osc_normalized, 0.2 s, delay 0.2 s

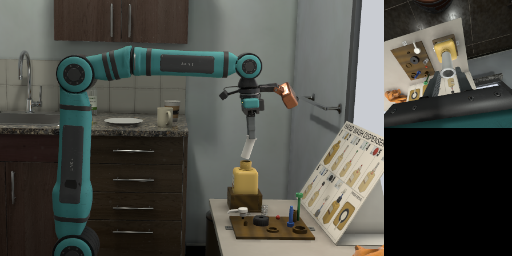R 584 -241 250, 8 -4 -100, 42 91 0, 36. Camera -359 -1790 549, 42 89 -16, 91 -42 3

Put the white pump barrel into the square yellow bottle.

[0.012, -0.006, -0.014, 0.000, 0.000, 0.000, 0.40]
